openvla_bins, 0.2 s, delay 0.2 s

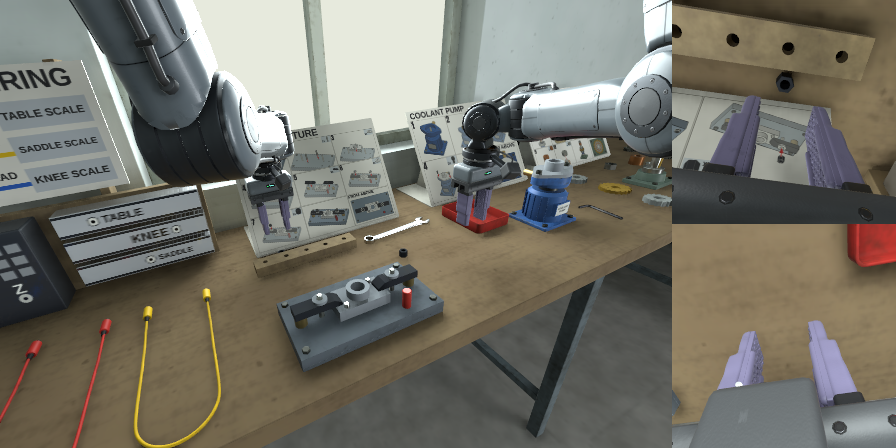R 305 -18 702, 7 89 46, 90 -25 35, 40. L -141 3 738, 8 89 46, -92 24 -31, 39. Base. Camera 414, -7 -89 -46

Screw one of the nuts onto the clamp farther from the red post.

128 131 130 128 128 128 108 128 131 130 128 128 128 105 128 128 128
